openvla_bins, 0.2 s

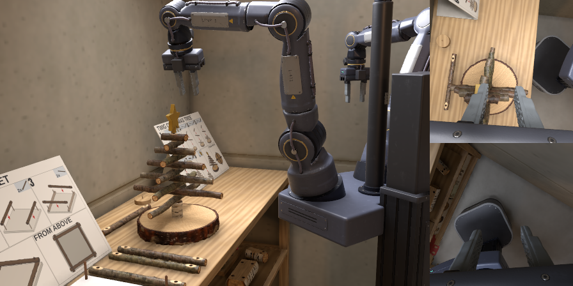R 544 -171 1743, 3 98 20, 97 -7 21, 50. L -76 -154 1319, 14 86 50, 94 5 -35, 34. Base. Camera 535, -2 -98 -20

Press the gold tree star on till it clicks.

128 128 128 128 128 128 116 165 123 140 128 128 128 138 128 128 128
